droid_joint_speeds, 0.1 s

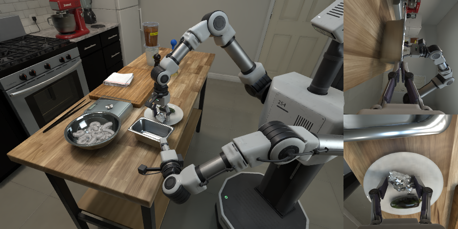R joints 146 20 97 -22 -49 -31, 553 -372 23, 0 0 -100, 56 -83 0, 64. L joints 107 -19 49 93 -87 -32, 637 -164 65, -25 -97 -9, -2 -8 100, 3. Torso joints 541. Camera 860 332 596, -37 -72 -59, -89 45 2

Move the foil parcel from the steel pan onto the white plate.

[0.00, 0.00, 0.00, 0.00, 0.00, 0.00, 0.28, 0.00, 0.00, 0.00, 0.00, 0.00, 0.00, 1.00, 0.000]
